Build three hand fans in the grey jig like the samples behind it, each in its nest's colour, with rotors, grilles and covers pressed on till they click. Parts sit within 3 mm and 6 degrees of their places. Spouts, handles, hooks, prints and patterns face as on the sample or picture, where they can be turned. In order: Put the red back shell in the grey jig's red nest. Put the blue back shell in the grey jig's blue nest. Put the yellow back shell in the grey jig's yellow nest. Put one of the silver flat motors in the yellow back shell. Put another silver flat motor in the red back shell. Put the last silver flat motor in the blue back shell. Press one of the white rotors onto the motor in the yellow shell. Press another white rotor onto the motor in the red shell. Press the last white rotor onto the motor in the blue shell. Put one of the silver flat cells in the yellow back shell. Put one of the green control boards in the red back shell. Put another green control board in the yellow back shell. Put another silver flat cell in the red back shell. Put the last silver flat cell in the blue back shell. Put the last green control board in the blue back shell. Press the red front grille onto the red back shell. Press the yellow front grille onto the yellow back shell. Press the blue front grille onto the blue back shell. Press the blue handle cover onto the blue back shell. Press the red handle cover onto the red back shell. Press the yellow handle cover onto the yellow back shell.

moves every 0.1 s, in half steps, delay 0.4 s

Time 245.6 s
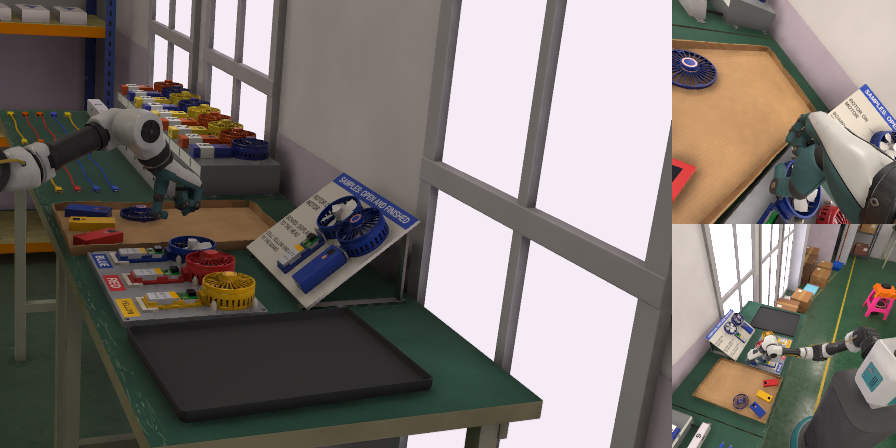C516 R430647728501600500569500572022t516522607i517572608m506544574r490540566l478539560e354613657

R447500604500484500500
R448504602500484500500
R448506602502484499500
R454512585501484498500
R465516561500484500500
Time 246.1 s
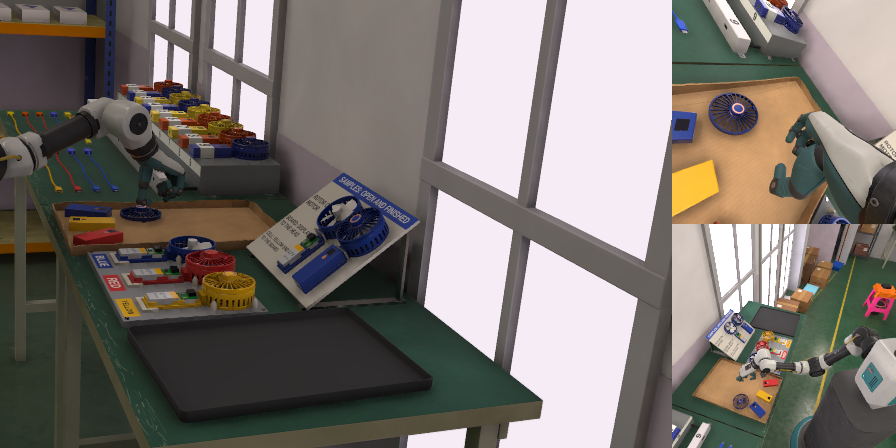C516 R417648755500600500559500581022t516522607i517572608m506544574r490540566l478539560e345614682

R478514536500488500500
R490506514
hold
hold
hold
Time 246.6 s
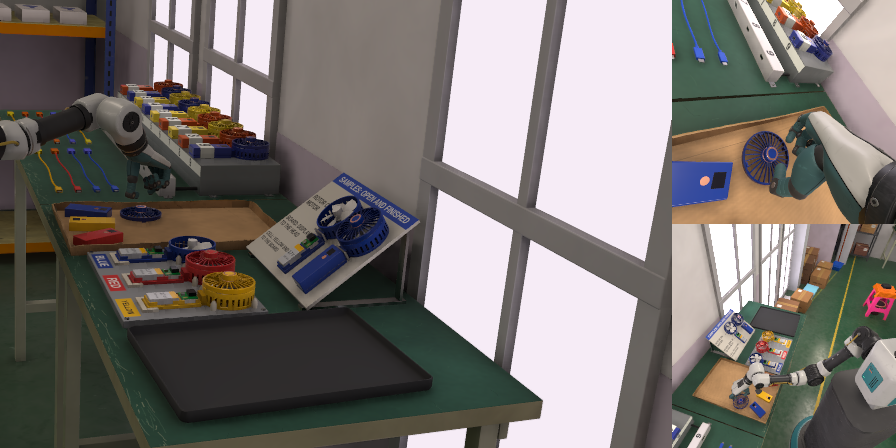C516 R406652776500600499547501588022t516522607i517572608m506544574r490540566l478539560e338609699

hold
hold
hold
R501498498
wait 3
R497512497502500501500
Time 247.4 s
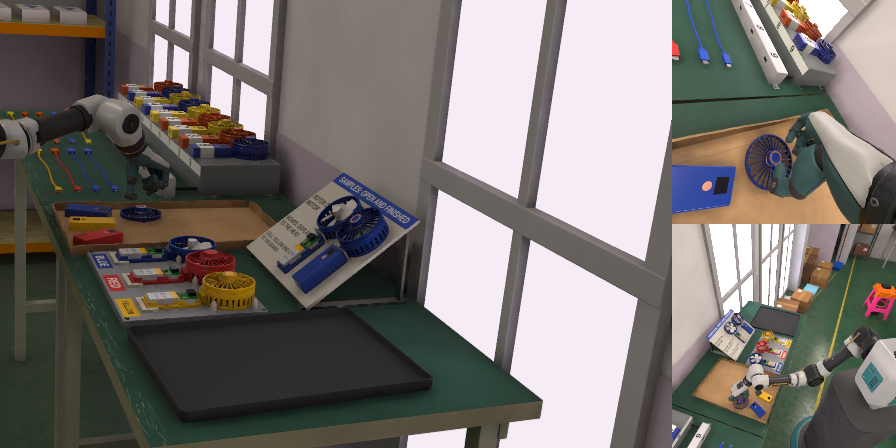C516 R405653777500600500546500589022t516522607i517572608m506544574r490540566l478539560e338608701

R497528495
R498536493
R497530497
R496518499
hold
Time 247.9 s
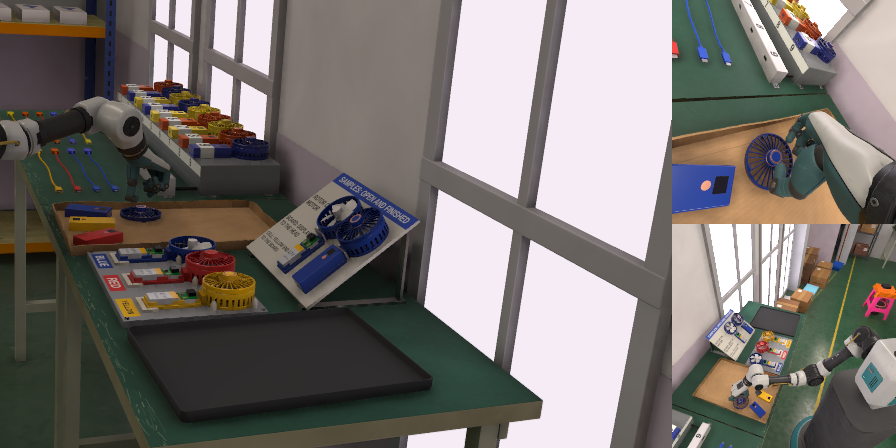C516 R406655777500600500546500589022t516522607i517572608m506544574r490540566l478539560e338608700

hold
Rt501505500i500496501
hold
Ri501495500
Ri500495500
Rt500501500i500495500
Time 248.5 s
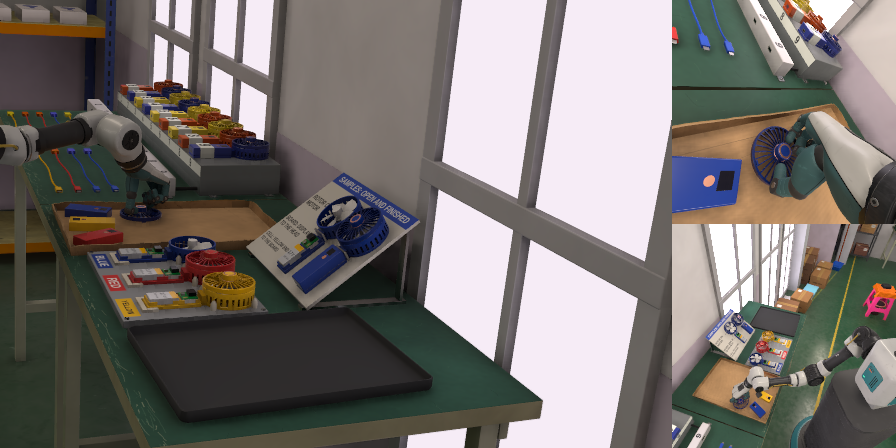C516 R406660776500600501546499589021t516522606i517572607m506544574r490540566l478539560e338609699

Rt500502500i500495500
Rt500503500i500495500
Rt500499500i500499500
Rt500502499i500498499m500500499r500500499l500500499
Rt501504498i501496498m500500497r500500497l501500497
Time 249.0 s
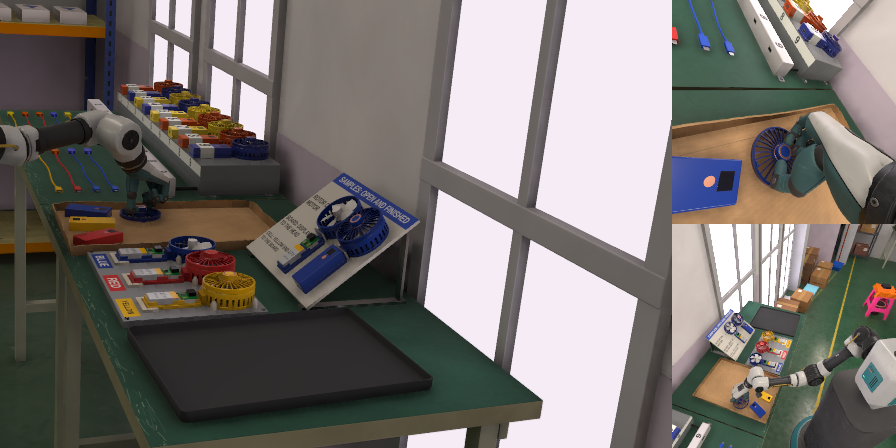C516 R406660776500600501546500589013t517527606i517565607m506544574r490540566l478539560e338609699

R498494499t501506498i501495498
R502474494500498500500i501494498m500500497r500500497
R507452483498496499500i501495498m500500497r500500497l501500498
R523446454498494499500t499502499i500497499m500500497l500500498
R539452424500490500500m500500497r500500497l500500498
R551464404500490500500i500496499m500500497r499501498l500501498
